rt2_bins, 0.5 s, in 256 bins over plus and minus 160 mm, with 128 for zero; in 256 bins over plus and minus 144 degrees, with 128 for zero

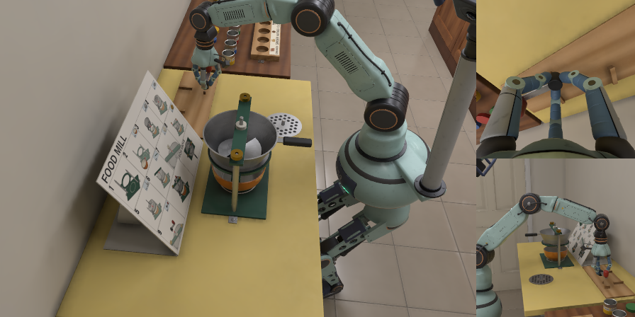R 461 -353 67, 1 -1 -100, 99 15 0, 17, tips 0 -16 146, 13 8 146, -16 9 146. Base. Camera 682 814 882, -21 -67 -71, -97 26 4

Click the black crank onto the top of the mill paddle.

0 126 207 183 128 128 128 216 128 131 125 124 126 123 132 126 122 128 128 128
